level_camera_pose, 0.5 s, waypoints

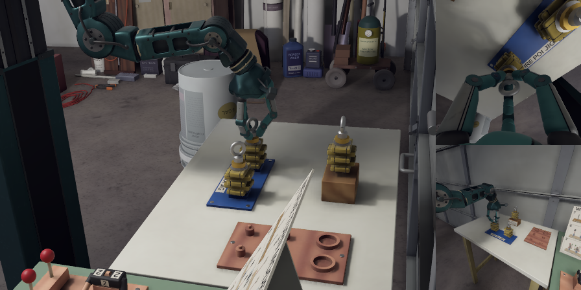R 51 545 1260, 1 100 1, -100 1 6, 13, tips 0 -14 152, 14 8 152, -13 7 152. Base. Camera 647, -2 42 91, 100 5 0
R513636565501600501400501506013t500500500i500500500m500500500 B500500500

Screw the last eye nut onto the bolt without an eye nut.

R513636565500600501400500499017t500498500i502501500m498501500
